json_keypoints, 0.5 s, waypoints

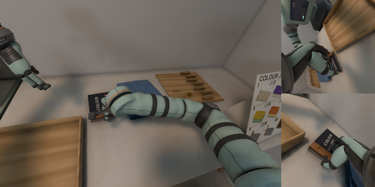R 576 -72 21, 2 18 -98, 100 -3 1, 9, tips 15 23 91, 15 53 91, 5 37 53. L 649 103 180, 36 -29 -89, 90 36 24, 56, tips 12 -5 104, 18 -74 105, 4 -74 105. Base. Head -24 26. Camera 246 -38 453, 64 -37 -68, -39 -91 13
{"right": {"points": [573.9, -93.6, 138.9, 561.1, -71.6, 20.7, 590.6, -72.6, 21.0], "thumb": [14.6, 23.0, 91.4], "index": [15.3, 52.8, 91.3], "middle": [5.2, 37.3, 53.1]}, "left": {"points": [606.4, 137.2, 286.6, 683.6, 116.2, 189.3, 614.8, 88.8, 170.7], "thumb": [12.4, -4.8, 104.2], "index": [18.1, -73.8, 105.4], "middle": [3.5, -73.7, 105.4]}, "base": [0.0, 0.0, 0.000], "head": [-0.420, 0.455]}

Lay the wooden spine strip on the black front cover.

{"right": {"points": [573.8, -94.0, 140.3, 561.8, -71.9, 22.1, 589.9, -72.9, 22.4], "middle": [5.2, 37.4, 53.1]}, "left": {"points": [606.3, 136.9, 286.8, 683.5, 116.0, 189.5, 614.7, 88.7, 170.8], "thumb": [12.4, -4.7, 104.1], "index": [18.0, -74.0, 105.4], "middle": [3.6, -73.9, 105.4]}, "head": [-0.421, 0.454]}
